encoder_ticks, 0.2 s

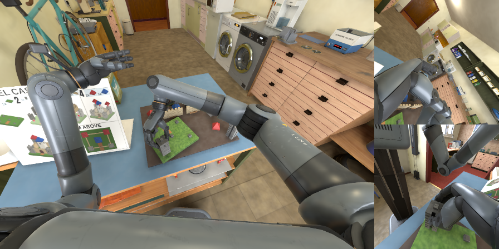R joints 73 11 -62 73 114 -96 -46, 391 129 131, -36 -31 -88, -67 74 1, 33, tips 17 21 123, 26 72 125, 6 71 124, -14 43 56. L joints 11 22 24 132 70 -68 78, 548 240 394, 27 -96 3, -95 -26 15, 96, tips 17 13 122, 29 -106 123, 6 -107 125, -18 -107 121. Torso joints 774. Base. Head 3 52. Camera 126 5 591, 62 4 -78, 6 -100 0
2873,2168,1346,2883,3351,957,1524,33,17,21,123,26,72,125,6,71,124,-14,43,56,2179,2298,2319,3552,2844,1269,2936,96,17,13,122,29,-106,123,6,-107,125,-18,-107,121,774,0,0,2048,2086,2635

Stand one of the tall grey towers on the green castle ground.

2867,2165,1343,2880,3345,960,1519,19,19,44,117,25,60,122,6,60,121,-13,43,56,2179,2298,2319,3551,2843,1269,2936,96,17,13,122,29,-106,124,6,-107,125,-18,-107,121,774,0,0,2048,2086,2634
